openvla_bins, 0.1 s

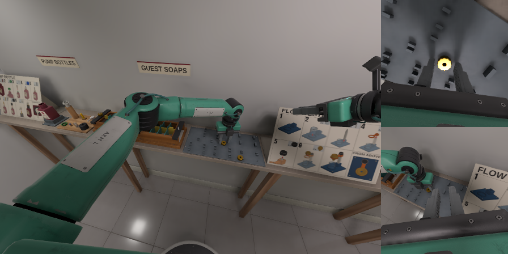R 358 -53 413, -29 -7 96, 94 -23 26, 18. L 184 75 693, 0 76 65, 100 -5 6, 36. Base. Camera 1351, 0 -76 -65

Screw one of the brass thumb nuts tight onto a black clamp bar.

128 128 128 128 128 128 41 128 130 129 128 128 128 83 128 128 128
